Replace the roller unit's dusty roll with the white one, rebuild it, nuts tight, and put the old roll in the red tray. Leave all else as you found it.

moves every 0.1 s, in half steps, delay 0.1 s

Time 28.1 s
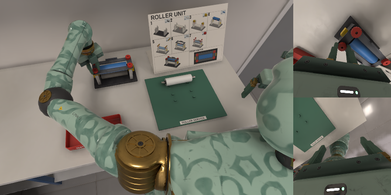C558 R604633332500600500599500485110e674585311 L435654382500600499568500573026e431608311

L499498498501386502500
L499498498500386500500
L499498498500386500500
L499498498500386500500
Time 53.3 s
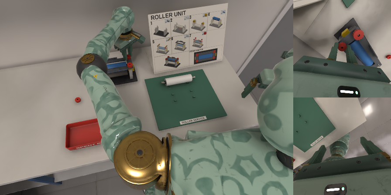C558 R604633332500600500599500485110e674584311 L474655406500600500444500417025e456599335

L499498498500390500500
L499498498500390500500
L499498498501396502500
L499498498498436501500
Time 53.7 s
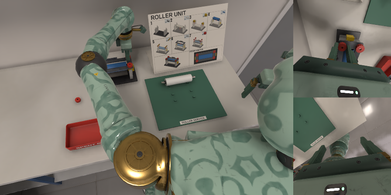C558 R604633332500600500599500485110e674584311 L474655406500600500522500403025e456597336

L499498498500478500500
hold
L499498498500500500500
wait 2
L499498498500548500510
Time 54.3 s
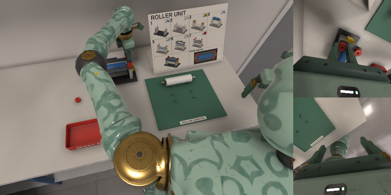C558 R604633332500600500599500485110e674584311 L474655406500600500540500409025e456596336

L499498498500596500500e497504499
L499498498500614500500
L502498499500614500500
L502500499498614501500
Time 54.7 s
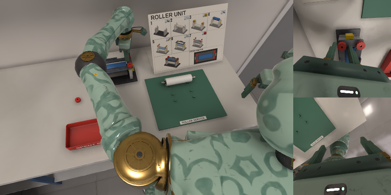C558 R604633332500600500599500485110e674585311 L473654406500600500485500401035e456597336

L500500500498614501500
L500500500499616498500
L499500498499614498500
L499500498500614500500
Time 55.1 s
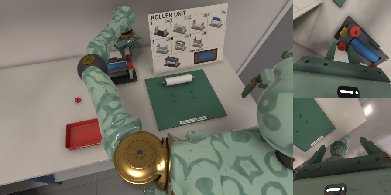C558 R604633332500600500599500485110e674585311 L474654406500600500415500447035e456600336

L502498499500614500500
L502498499500614500500
L500498500500614500500e502504499
L499500498500614500500
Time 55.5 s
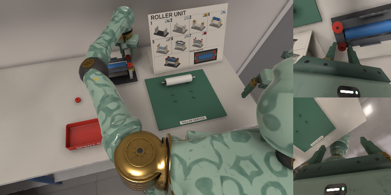C558 R604633332500600500599500485110e674585311 L474654406500600500405500530035e457603336

L501500497500614500500
L502500499500614500500
L500498500500614500500
L499500498500614500500
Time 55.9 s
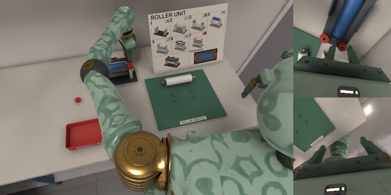C558 R604633332500600500599500485110e674585311 L474654406500600500460500592035e457605336

L499498498500614500500
L502498499500614500500
L500500500500614500500
L500500500500614500500
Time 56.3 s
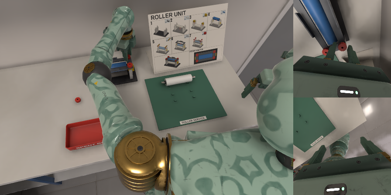C558 R604633332500600500599500485110e674585311 L474654406500600500545500590035e458608336

L499500498499614498500
L499498498500614500500
L500498500500606500500
L502498499500568500500
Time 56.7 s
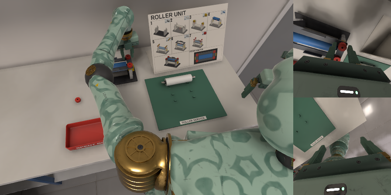C558 R604633332500600500599500485110e674585311 L473655406500600500597500525035e459610336

hold
hold
hold
L499500498500452500465e494488500
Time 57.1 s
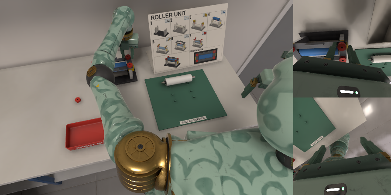C558 R604633332500600500599500485110e674585311 L474654406500600500600500495035e460611336

L500500500500404500500
L500498500500388500500
L500498500500386500500
L500498500501386502500
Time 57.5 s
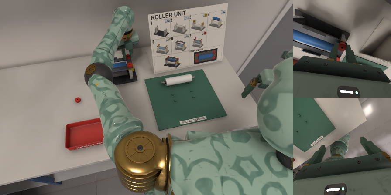C558 R604633331500600500599500485110e674585311 L474655406500600499587500550024e459609336

L499498498501386502500
L499498498501386502500
L499498498501388502500
L499498498501386502500
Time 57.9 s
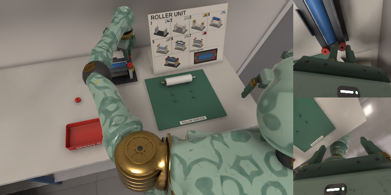C558 R604633332500600500599500485110e674585311 L474655406500600500519500598024e458607336

L499498498501384502500
L499498498501386502500
L499498498500386500500
L499498498500386500500e496482501
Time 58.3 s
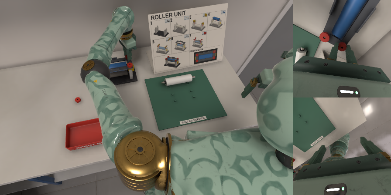C558 R604633332500600500599500485110e674585311 L474655406500600500438500578024e457605336

L499498498500384500500
L499498498501386502500
L499498498499388503500
L499498498500386500500
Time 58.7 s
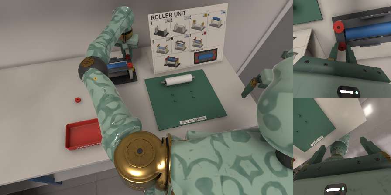C558 R604633332500600500599500485110e674585311 L474654406500600500400500504024e456602336

L499498498501386502500
L499498498501386502500
L499498498500386500500
L499498498500386500500
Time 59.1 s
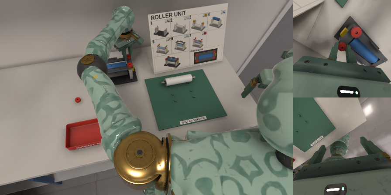C558 R604633332500600500599500485110e674585311 L474654406500600500432500427024e456599336

L499498498501384502500e501480502
L499498498501386502500
L499498498500394500500
L499498498500434500500
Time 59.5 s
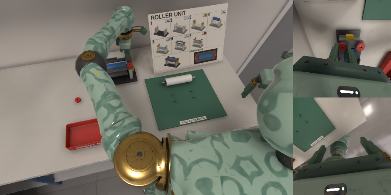C558 R604633332500600500599500485110e674585311 L474654406500600500512500401024e456596336

hold
hold
hold
L499498498500548500511
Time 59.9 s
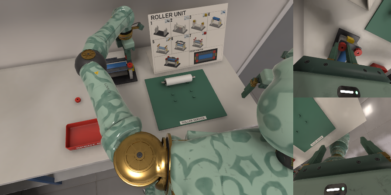C558 R604633332500600500599500485110e674585311 L474654406500600500540500408024e456595336

L499498498500596500500
L499498498500614500500
L500498500500616500500
L502500499500614500500
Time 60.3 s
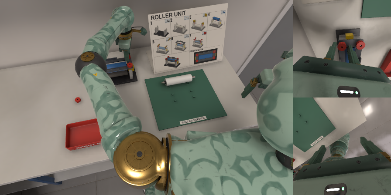C558 R604633332500600500599500485110e674585311 L473654406500600500484500401035e456597336

L502500499500614500500
L500500500500612500500
L500498500500614500500e503506501
L499498498498616501500
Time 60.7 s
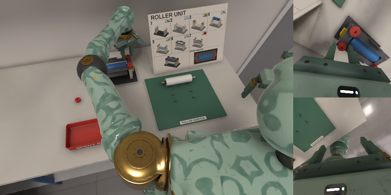C558 R604633332500600500599500485110e674585311 L474654406500600501415500448035e456600335

L501498497500614500500
L502500499500614500500
L500500500500616500500
L500500500500614500500
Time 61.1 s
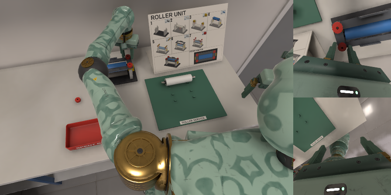C558 R604633332500600500599500485110e674584311 L474654406500600500405500531035e457602335

L501500497500614500500
L501498497500614500500
L500498500500616500500
L500500500500616500500
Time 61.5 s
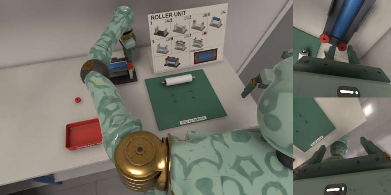C558 R604633332500600500599500485110e674584311 L474654406500600500462500592035e457605335

L500500500500616500500
L499498498500614500500e501502502
L499498498500614500500
L499498498500614500500
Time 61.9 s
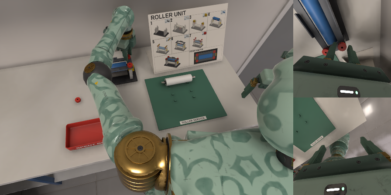C558 R604633332500600500599500485110e674585311 L474654406500600500546500589035e458607336

L502500499500616500500
L502500499500614500500
L500500500500604500500
L500498500500566500500
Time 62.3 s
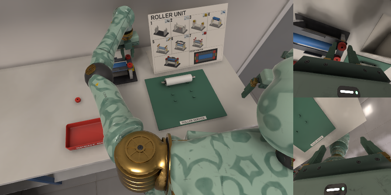C558 R604633332500600500599500485110e674585311 L474654406500600500597500523035e459609336

L499498498500524500500
hold
hold
L500500500500450500465
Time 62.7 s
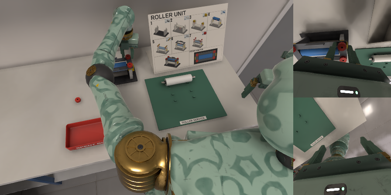C558 R604633332500600500599500485110e674585311 L474654406499600500600501493035e460610336

L500500500500402500500
L499498498500384500500
L501498497500382500500
L501498497500384500500
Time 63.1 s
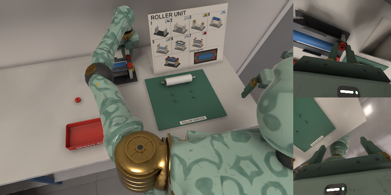C558 R604633332500600500599500485110e674585311 L473654406500600499581500558025e459608336

L501498497501384502500
L501498497501384502500
L501498497500384500500
L501498497500382500500e494480500
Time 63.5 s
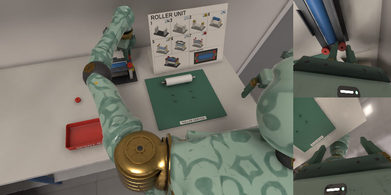C558 R604633332500600500599500485110e674585311 L473654406500600500519500598025e458607336

L501498497500384500500
L499498498500384500500
L499498498500384500500
L499498498500384500500
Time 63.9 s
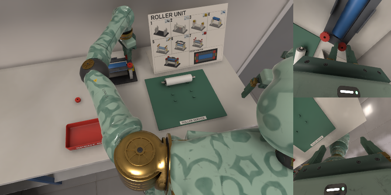C558 R604633332500600500599500485110e674585311 L474654406500600500436500577025e457604336

L499498498501384502500
L499498498501384502500
L499498498500384500500
L499498498500382500500
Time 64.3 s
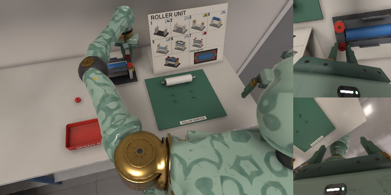C558 R604633332500600500599500485110e674585311 L474654406500600500400500501025e456601336

L499498498501382502500
L499498498501382502500
L500498500500382500500
L500498500500384500500e503480503
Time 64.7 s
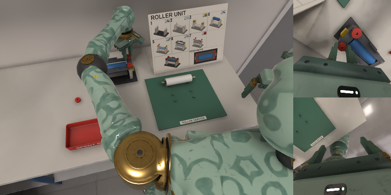C558 R604633332500600500599500485110e674585311 L474654406500600500436500423025e456599336

L499498498501384502500
L499496498501384502500
L497496499502392499500
L497496499500432500500
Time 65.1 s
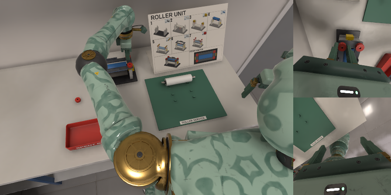C558 R604633332500600500599500485110e674585311 L474654406499600500518500402025e457595336

L499496498500474500500
hold
hold
hold
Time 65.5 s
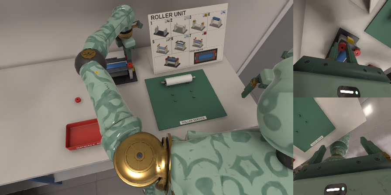C558 R604633332500600500599500485110e674585311 L474653406500600500548500412025e456594336

L499482498
L500466496500502500500
L506462483500510500500
L516468468500526500500
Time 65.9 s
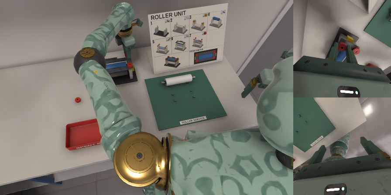C558 R604633332500600500599500485110e674585311 L474650406500600500547500412025e456593335

L516480468500556500500
L512494474497584499500
L512502476497598499500
L513504473498602501500
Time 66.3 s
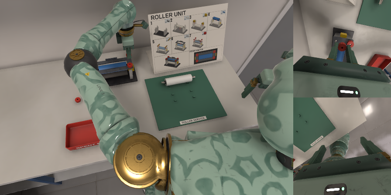C558 R604633331500600500599500485110e674585311 L476645400500600501509501400025e451592332

L514506469500602500500
L518508463499604498500
L517508461497604499500
L518508463497604499500
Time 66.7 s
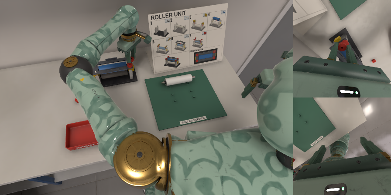C558 R604633332500600500599500485110e674585311 L480647393500600501437501422025e446596329

L520510462499602498500
L517512461499604498500
L516510464500602500500
L517512466500602500500
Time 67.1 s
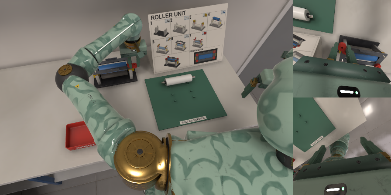C558 R604633332500600500599500485110e674585311 L483649385500600501400500490025e443600326

L516512468497602499500
L515514471497604499500
L513514472500602500500
L513518472500600500500
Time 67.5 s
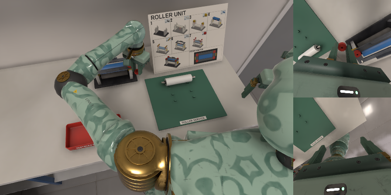C558 R604633332500600500599500485110e674585311 L487652379500600500422500563025e441605323

L515532466499582498500
L518548463499558498500
L513568472500532500500
L505580485
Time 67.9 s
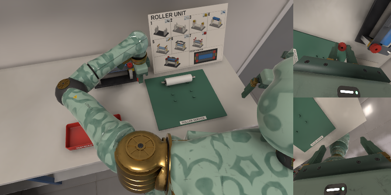C558 R604633332500600500599500485110e674585311 L490659372500600500472500596025e439611320

L502574495
L502562499
L500544500
L499530498
